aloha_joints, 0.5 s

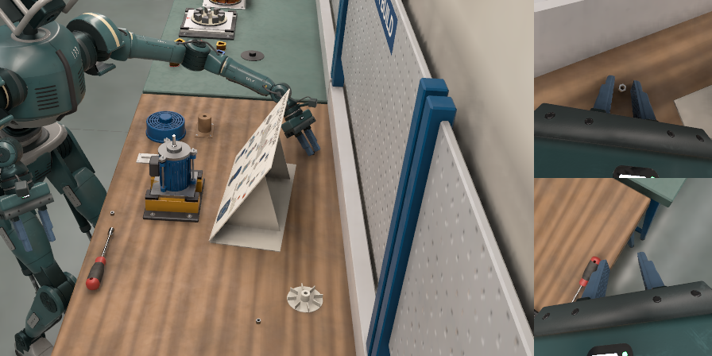R joints 95 88 -89 126 -111 78 57, 428 -403 184, 48 -15 -87, -30 -95 0, 45. L joints 63 55 -74 44 -73 36 -33, 645 533 17, 68 -8 -73, -12 -99 0, 27. Torso joints 337. Base. Camera 1417 -1185 1211, -39 72 -57, 86 51 6
[1.104, 0.957, -1.292, 0.770, -1.282, 0.622, -0.574, 0.24, 1.665, 1.536, -1.552, 2.193, -1.937, 1.365, 0.988, 0.40, 0.337, 0.000, 0.000, 0.000]

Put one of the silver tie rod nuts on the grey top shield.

[1.104, 0.956, -1.292, 0.768, -1.281, 0.622, -0.576, 0.00, 1.665, 1.536, -1.552, 2.193, -1.937, 1.365, 0.988, 0.40, 0.337, 0.000, 0.000, 0.000]
